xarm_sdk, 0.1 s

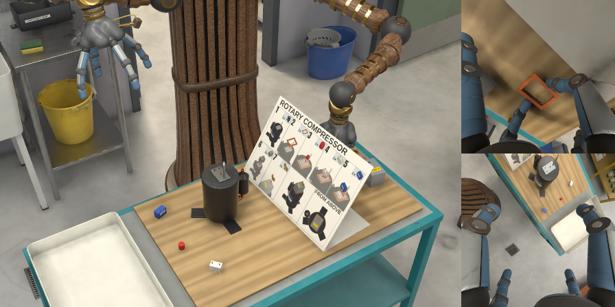R 532 -514 443, 25 13 -96, 37 -93 -3, 195, tips 0 -110 179, 109 0 179, 0 109 179, -109 0 179. L 678 153 34, 0 0 -100, 18 -98 0, 51, tips 0 35 179, 145 0 159, 0 -35 179, -145 0 159. Base. Camera 1965 -686 1359, -71 26 -65, 35 94 -1
right.set_servo_cartesian([532.1, -513.9, 443.4, -178.3, -16.2, 21.1])
right.set_gripper_position(850)
right.move_thumb(0.0, -109.6, 178.9)
right.move_index(109.4, 0.0, 179.0)
right.move_middle(0.0, 109.4, 179.0)
right.move_ring(-109.4, 0.0, 179.0)
left.set_servo_cartesian([678.3, 153.3, 34.2, -179.9, 0.0, 10.5])
left.set_gripper_position(221)
left.move_thumb(0.0, 35.3, 178.7)
left.move_index(144.7, 0.0, 158.9)
left.move_middle(0.0, -35.2, 178.6)
left.move_ring(-144.7, 0.0, 158.8)
base.move(0.0, 0.0, 0.0)

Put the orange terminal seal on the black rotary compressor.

right.set_servo_cartesian([532.3, -513.9, 443.3, -178.4, -16.2, 21.1])
left.set_servo_cartesian([678.5, 153.1, 34.7, -180.0, 0.0, 10.5])
left.set_gripper_position(152)
left.move_thumb(0.0, 27.7, 175.6)
left.move_index(135.4, 0.0, 166.6)
left.move_middle(0.0, -24.1, 174.3)
left.move_ring(-135.4, 0.0, 166.6)
